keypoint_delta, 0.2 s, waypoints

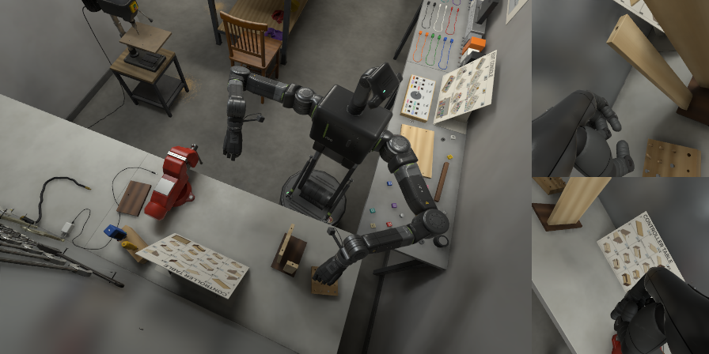R -140 1049 569, -17 98 0, 0 0 -100, 0, tips 21 44 80, 18 47 124, 6 44 74, -10 40 66, -23 39 60. L 224 1169 85, 3 99 -14, 82 5 57, 6, tips 18 -31 106, 18 -60 107, 6 -43 74, -10 -40 66, -21 -39 59. Base. Camera 1380, -1 91 41, 100 1 0

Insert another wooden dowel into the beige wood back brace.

R500500500500500500500500500t501499500i500501501m500500500r500500500l500500500 L519526499497499492504499498t500500500i500499500m500500500r500500501l499500500 B500500500
